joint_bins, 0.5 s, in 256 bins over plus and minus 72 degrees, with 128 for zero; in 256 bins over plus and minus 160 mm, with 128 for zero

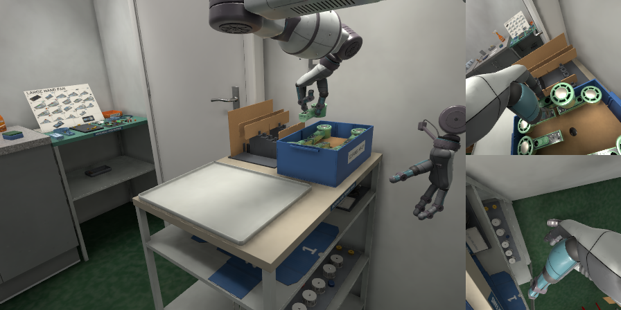R joints -17 13 -5 137 26 -97 142, 301 -120 788, 39 72 -58, -41 -42 -81, 119, tips 21 -14 152, 30 130 154, 6 130 155. L joints 103 21 -102 110 50 -88 112, 642 -77 1020, -1 -4 -100, -95 -30 2, 10, tips 21 -36 153, 23 -78 155, 9 -55 79. Torso joints 539. Base. Camera -59 763 1237, 78 -53 -33, -58 -81 -7

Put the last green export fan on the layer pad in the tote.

128 128 128 128 128 128 128 255 128 128 128 128 128 128 128 128 128 122 112 127 123 125 122 140 0 128 128 128 128 128 128 128 128 128 128 128 128 128
